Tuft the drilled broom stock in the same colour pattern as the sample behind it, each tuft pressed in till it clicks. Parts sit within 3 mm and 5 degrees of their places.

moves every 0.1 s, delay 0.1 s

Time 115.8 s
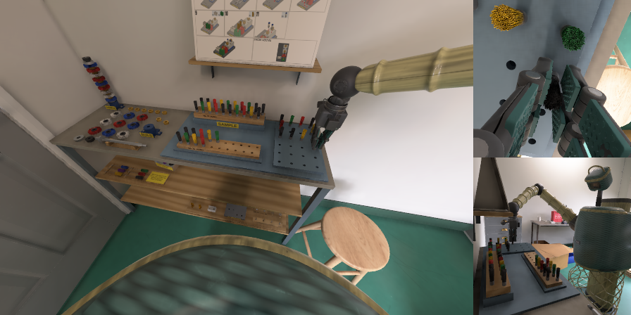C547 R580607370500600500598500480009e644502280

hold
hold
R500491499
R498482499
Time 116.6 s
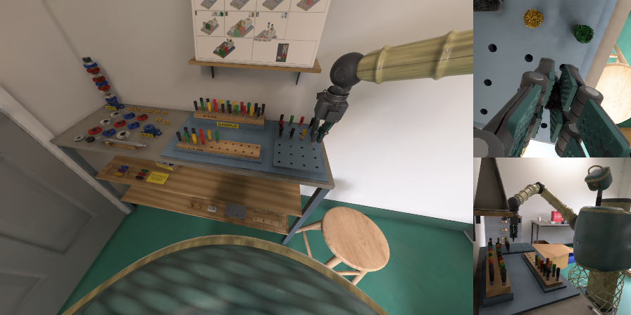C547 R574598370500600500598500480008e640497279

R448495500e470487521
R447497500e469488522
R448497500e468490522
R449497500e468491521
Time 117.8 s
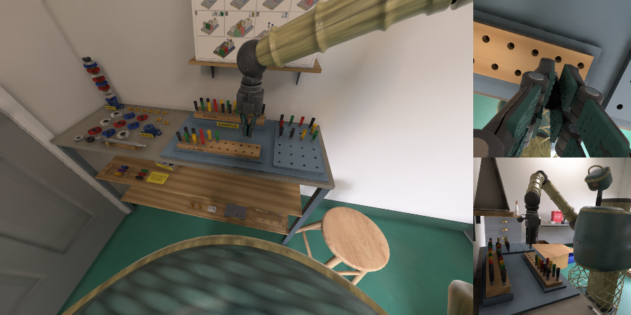C547 R507592370500600500598500480008e595484304

R448499501e460500515
R449501500e460502514
R457504500e466504512
R466507500e472505511
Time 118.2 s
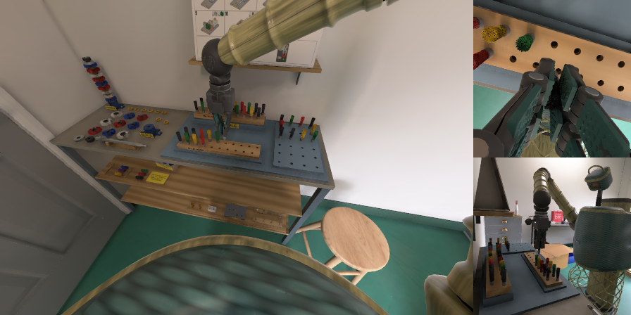C547 R484592370500600500598500480008e576484311

R478509500e481505509
R488509500
R495507500
R499505500
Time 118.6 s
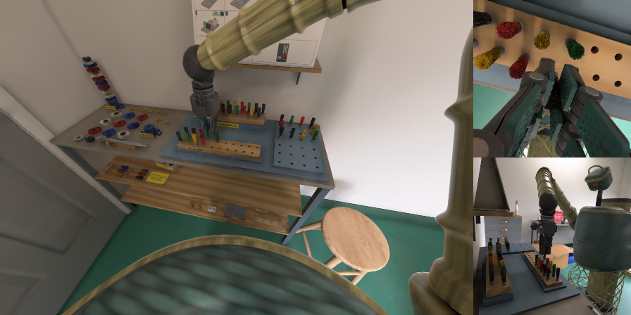C547 R473595370500600500598500480008e567486314

hold
hold
hold
hold
R500508500
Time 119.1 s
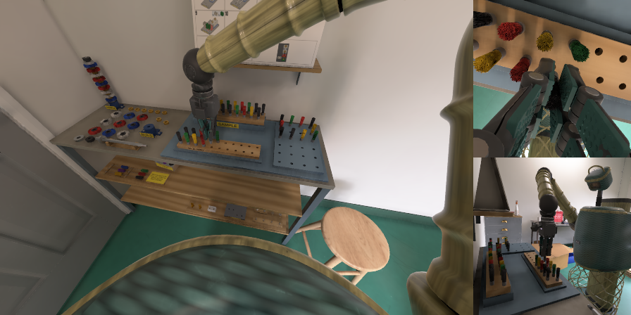C547 R473597370500600500598500480008e567487315

R500515500
R500515500
R499510500
R499508500
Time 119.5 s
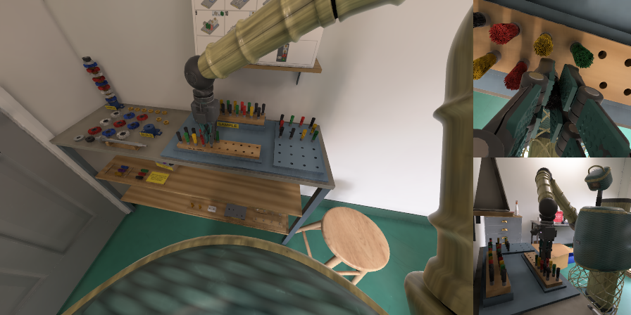C547 R473601370500600500598500480008e565488316

R500509500e500505505
R500511500e500506506
R500512500e498505505
R500513500
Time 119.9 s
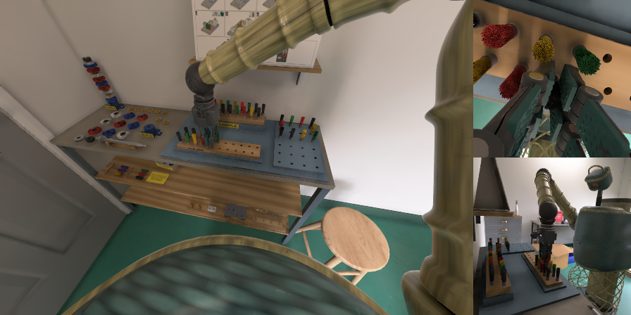C547 R473605370500600500598500480008e565490318

R500515500
hold
hold
R500508500
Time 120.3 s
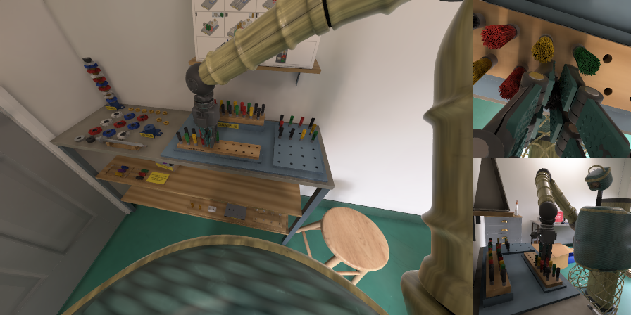C547 R473605371500600500598500480008e565490318

R500501500499500500512
R500500500
hold
hold
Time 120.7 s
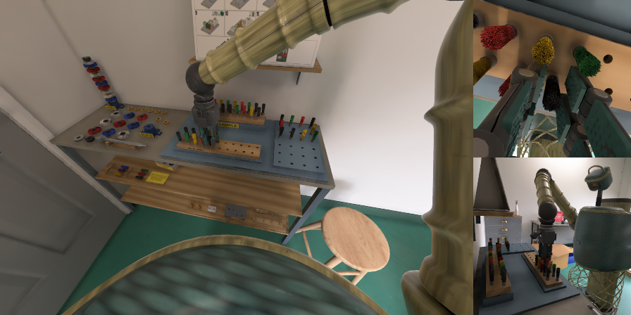C547 R473605370500600499598500480020e565489318

hold
hold
R500490500
R500479499e505493493
R502465499501500500500e509489488
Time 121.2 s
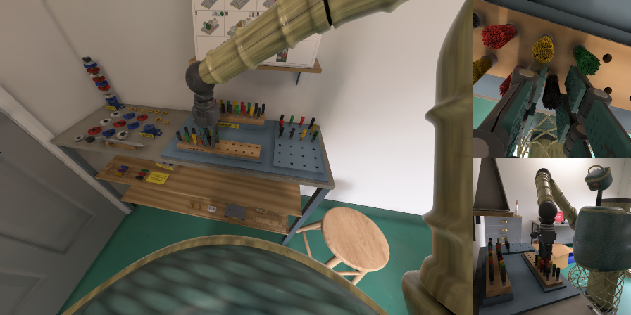C547 R473602370500600500598500479020e566488316

R508458500502500499513e512485483
R524463501504500499500e521481477
R539475502507500498500e529480473
R550488503510500498500e532481470
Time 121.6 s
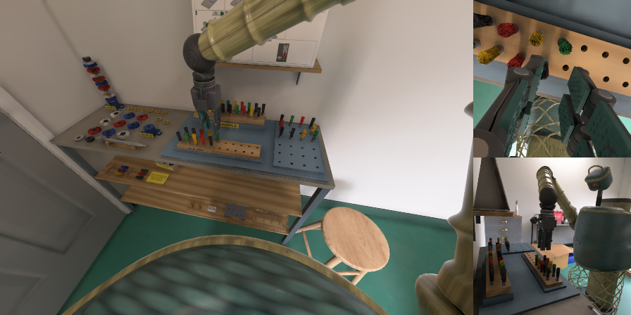C547 R478588370501600503598500479034e572482310

R553497503512500497500e530483469
R554502503513500497500e527483468
R554504504513500497500e523483467
R554505504514500496500e519484467
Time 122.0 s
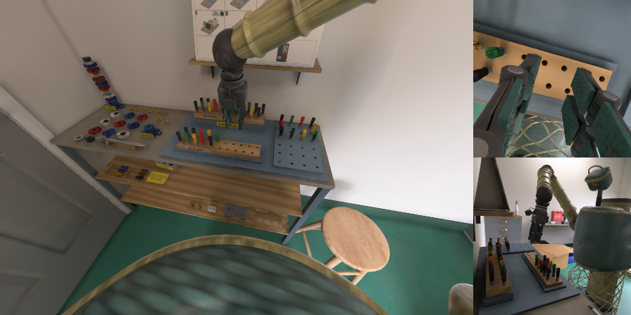C547 R500585372504598520598501480033e585474296

R553505503514500496500e516485467
R553504503513500497500e514486468
R554504503513500497500e513488470
R554505503511500497500e513491473
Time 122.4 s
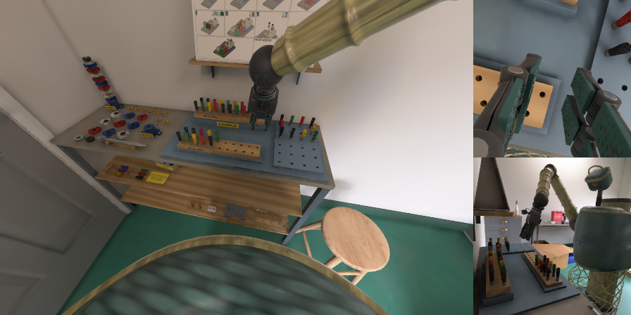C547 R524587374507591540598501480033e594468282

R554505503509501497500e516495476
R553505503507501498500e523501481
R553506503e529506484
R548507503501500499500e529508488
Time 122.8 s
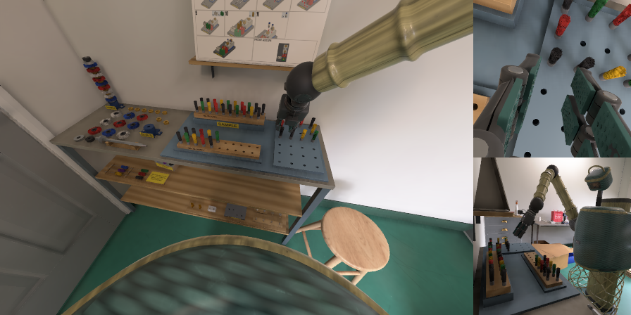C547 R548589375510585552598501480033e603466271

R541507503e526509490
R530506502e519507494
R519506501e511505497
R510505500e504502500
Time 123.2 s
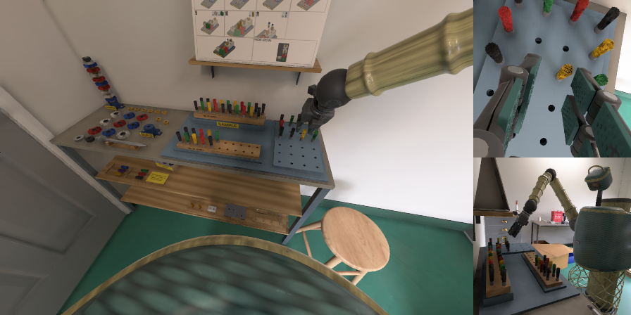C547 R566592376510584553598501480033e614470267

R505504500e502501501
R502502500e500501501
Re500501501
R500500500
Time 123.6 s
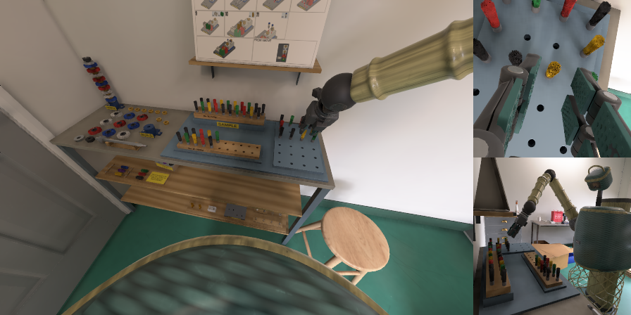C547 R569594376511584553598500480033e616471267

hold
hold
hold
R501512506500500500491
R502524512
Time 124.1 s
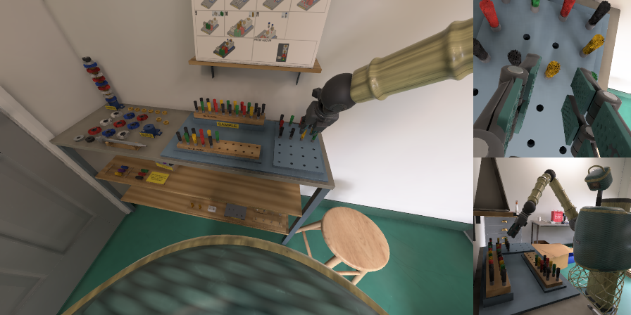C547 R569595377511584553598500480033e616471267

R503531515
R503528513e500514526
R502518508e502511517
R500509505e501506509
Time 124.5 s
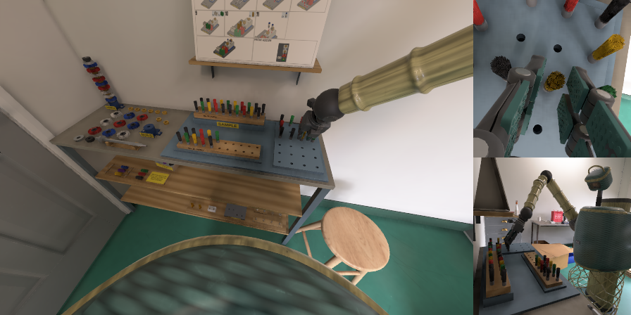C547 R571607382511584553598500480024e615476278

R499502501
hold
hold
R500500500500500500476
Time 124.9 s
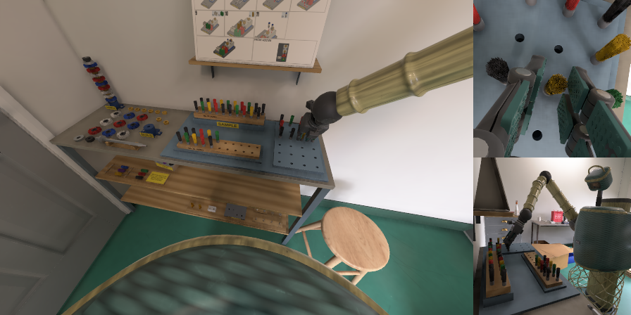C547 R571608383511584553598500480024e615477280

hold
hold
hold
hold
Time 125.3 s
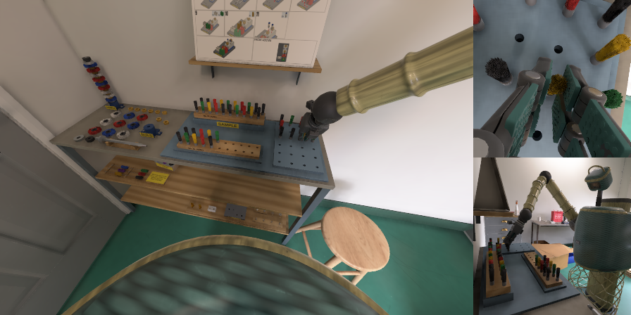C547 R571608383511584553598500480013e615477280

hold
R500490500
R499478500
R497463499e499487478
R492456499e499486475
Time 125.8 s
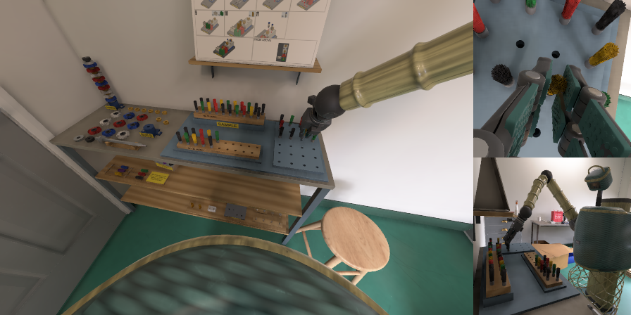C547 R570602383511584553598500480013e615475277

R477461498e489486484
R460474497e476486497
R449488496e466487508
R445498495e461489514
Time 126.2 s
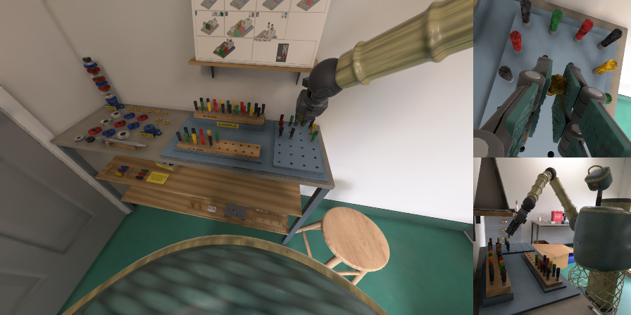C547 R558588382511584553598500480013e610469270

R446504495e459491517
R446505495e459493517
R445506495e458494517
R445506495e458496516
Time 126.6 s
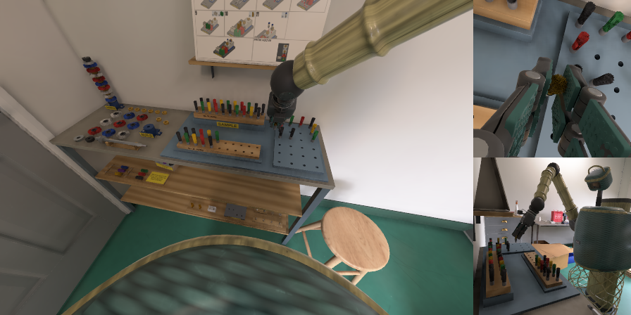C547 R534589379512584553598500479013e591465277

R446506495e459498515
R445506495e458500514
R446507495e458501513
R447508495e459503513
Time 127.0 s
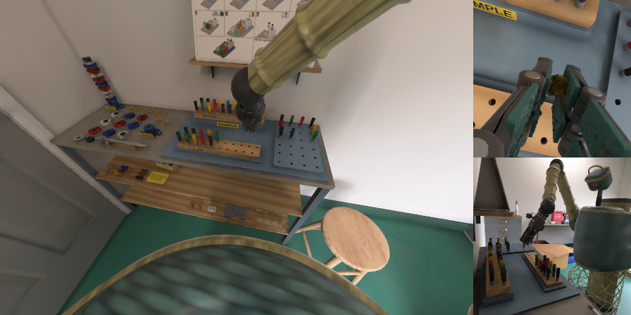C547 R510591377512584553598500479013e572463283

R451511495e460504513
R457512496e464506512
R470512497e473506509
R483511499e482505507
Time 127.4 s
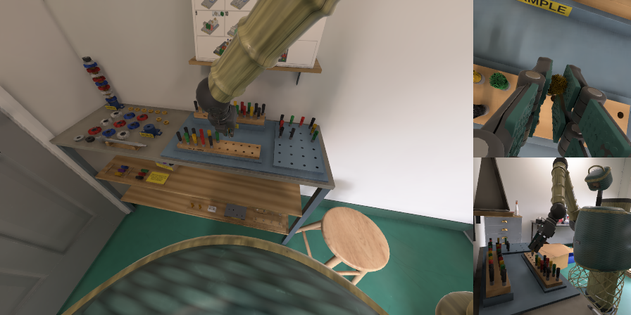C547 R490596375511584553598500480013e554465289

R493508499e491503505
R498506499
R499504500
R499503500
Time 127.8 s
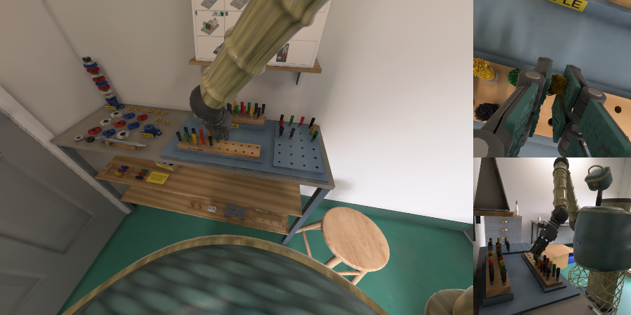C547 R487600375511584553598500480013e548467291

hold
hold
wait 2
R501504500
R502508500
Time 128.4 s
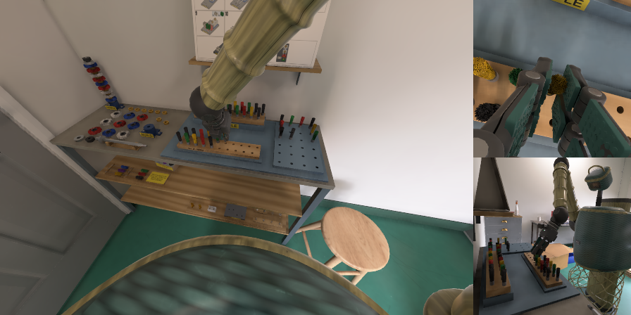C547 R487600375511584553598500480013e548467291

R501509501
R500508501
R500506500
R500505500
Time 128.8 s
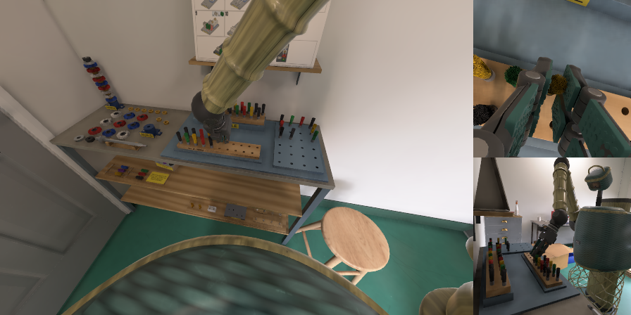C547 R487604375511584553598500480013e546468292

hold
R500501500
hold
hold
R500506500
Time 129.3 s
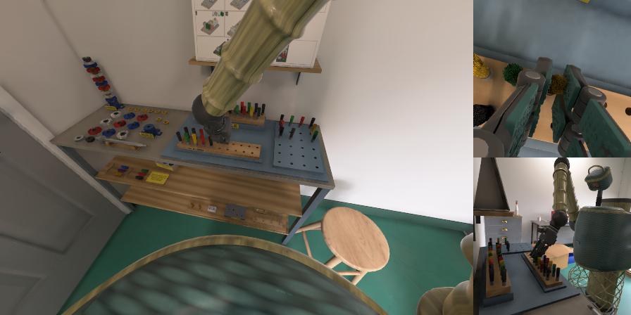C547 R487605375511584553598500480013e545468293

R500511500e495505506
R500513500
R500515500
hold
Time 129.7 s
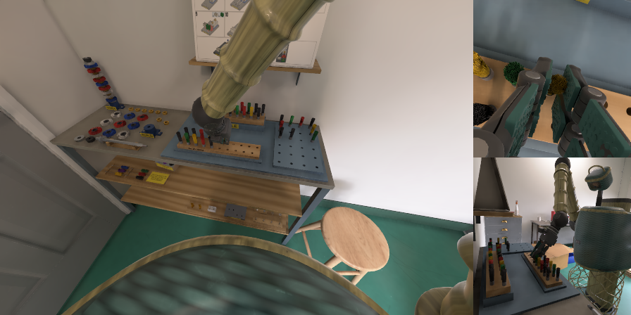C547 R487606375511583555598500480013e543468293

hold
R501507500
R501501500498500500510
R501499500498500500507
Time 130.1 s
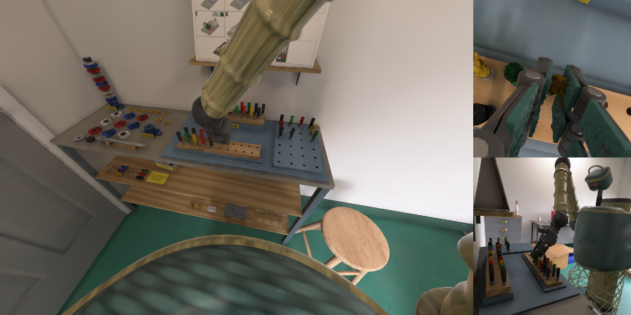C547 R487606375511583554598500480013e543468293

hold
R499499500500500500500
hold
hold
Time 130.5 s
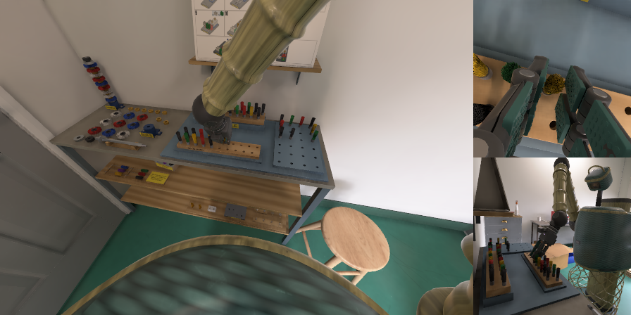C547 R487605375511584553598500480020e545468293

hold
R500491500
R500480500e514495493
R502465500e524491488
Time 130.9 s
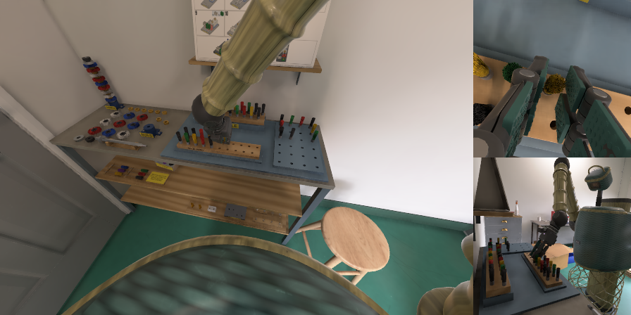C547 R487604375511584553598500480020e545468292

R508458501500500500514e531489484
R523463502e538490483
R540476504e543493485
R550490505e542497488
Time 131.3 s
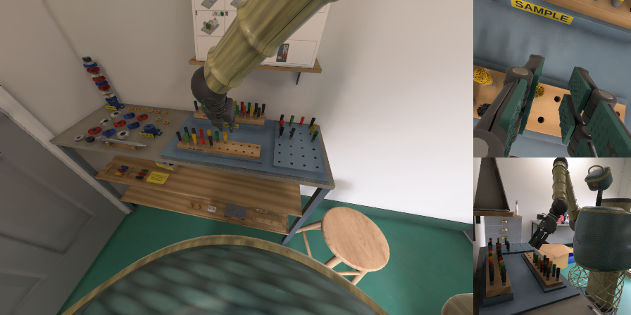C547 R492588375511584553598500480034e558464286

R552500505e539500491
R553505505e537502492
R553506505e535503493
R553508505e535504493
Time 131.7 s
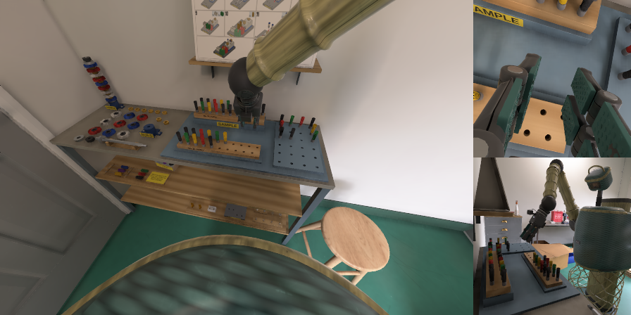C547 R514587378510584553598500480034e576463282

R552508505e534506493
R547509504e530507493
R541509504e526506495
R528507503e517505498
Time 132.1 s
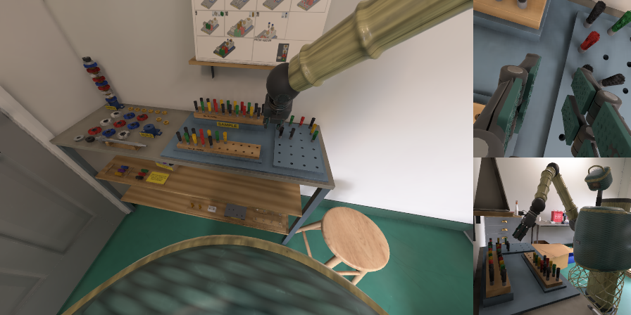C547 R536590380510584553598500480034e592466278

R517506502
R509504501
R504503500
R502503500
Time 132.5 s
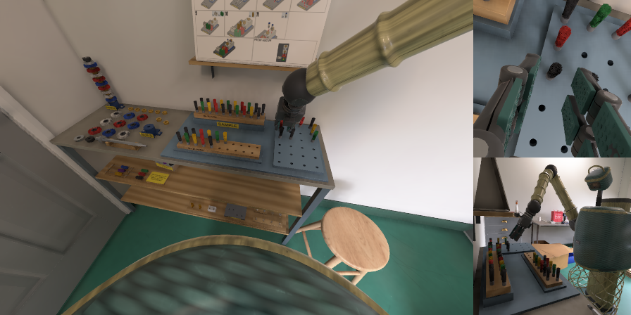C547 R546593381511584553598500480034e598467278

hold
hold
hold
R501512506500500500491
